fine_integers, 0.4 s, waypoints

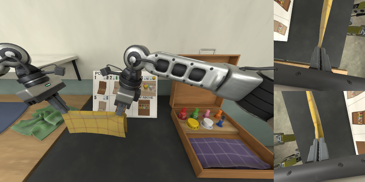R 364 152 210, -6 32 -94, 98 20 1, 2. L 318 364 209, 7 -32 -95, -98 -21 0, 2. Base. Head 15 30. Camera 127 23 452, 84 22 -50, 25 -97 0
36384,15171,20966,-18138,-22274,-3162,214,31827,36437,20906,22612,-18295,3753,210,0,0,0,2542,5277

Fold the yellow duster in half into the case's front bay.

38997,6675,20839,-18017,-22311,-3042,9,34192,27887,20770,22587,-18272,3790,0,-2,-2,-2,2538,5277
